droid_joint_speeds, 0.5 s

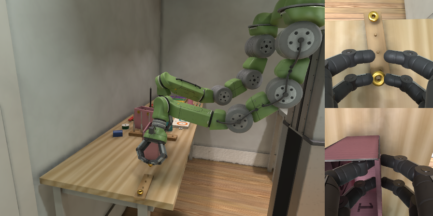R joints -17 13 35 62 55 -141 -107, 549 -59 109, 0 0 -100, -100 2 0, 0, tips 19 -9 143, 18 8 143, -18 8 143, -18 -8 143. L joints -12 5 32 63 7 -119 -142, 560 236 66, 14 52 -84, 98 -18 5, 10, tips 19 13 131, 18 -13 131, -18 -15 132, -18 15 132. Torso joints 783. Base. Camera 403 958 487, 14 -96 -25, -99 -15 2

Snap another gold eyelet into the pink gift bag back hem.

[0.00, 0.00, 0.00, 0.00, 0.00, 0.00, 0.00, 1.00, 0.000, 0.000, 0.000, 0.000, 0.000, 0.000, 0.000, 0.000, 0.000, 0.000, 0.000, 0.000, 0.09, -0.27, 0.31, 0.19, 0.56, -0.30, 0.57, 0.92, 0.000, 0.000, 0.000, 0.000, 0.000, 0.000, 0.000, 0.004, -0.003, 0.000, -0.004, -0.003, 0.000, 0.000, 0.000, 0.000]
